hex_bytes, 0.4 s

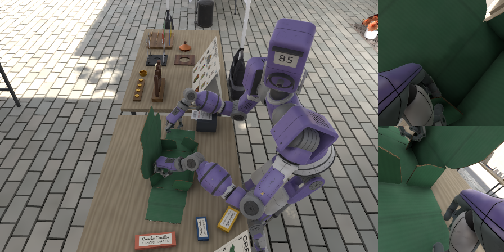R -69 1089 1162, -7 100 -5, -78 -9 -62, 28, tips 16 17 107, 16 77 107, 6 43 75, -10 40 66. L -127 1063 843, -41 91 -4, 85 37 -39, 0, tips 14 -39 106, 19 -54 109, 6 -46 63, -10 -43 56. Base. Camera 1108, 1 67 74, 100 -1 0

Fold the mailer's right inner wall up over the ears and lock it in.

B3A76D7A781E7B2B34B5C800800800800800800800800800800800800800800800800800800FFF800800800800800800800800800800800800800800800
